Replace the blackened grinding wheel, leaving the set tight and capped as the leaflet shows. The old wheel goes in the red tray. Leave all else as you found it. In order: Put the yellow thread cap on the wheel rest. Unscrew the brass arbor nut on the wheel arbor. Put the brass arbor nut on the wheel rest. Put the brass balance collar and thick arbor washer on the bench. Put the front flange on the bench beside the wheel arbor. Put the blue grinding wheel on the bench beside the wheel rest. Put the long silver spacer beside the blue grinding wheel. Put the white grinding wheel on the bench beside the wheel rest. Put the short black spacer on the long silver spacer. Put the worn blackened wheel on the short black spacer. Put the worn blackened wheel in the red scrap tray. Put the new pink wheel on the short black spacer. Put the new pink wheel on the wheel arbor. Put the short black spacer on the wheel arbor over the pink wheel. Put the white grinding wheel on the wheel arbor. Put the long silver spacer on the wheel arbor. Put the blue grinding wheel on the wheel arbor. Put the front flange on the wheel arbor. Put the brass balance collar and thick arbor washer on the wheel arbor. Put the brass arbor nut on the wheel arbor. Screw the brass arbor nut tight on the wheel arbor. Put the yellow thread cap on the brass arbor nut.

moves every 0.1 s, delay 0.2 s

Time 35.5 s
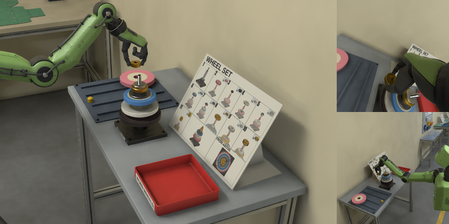C530 R474678646500600500599501517020t515522624i515569625m507544563r490543555e399670608

R494548532500492500500
R496555519500495500500
R498557510
R499557503
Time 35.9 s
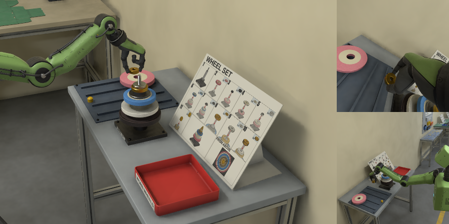C530 R471695663500600499595501533020t515522624i515569625m507544563r490543555e393675615

R500551501
R500539500
R499527500
R499516500500499499500
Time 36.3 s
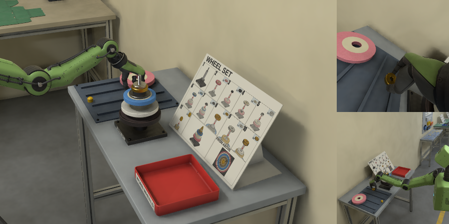C530 R471718665500600500594500534020t515522624i515569625m507544563r490543555e389683614

R499511500
R500505501500500500500
hold
hold
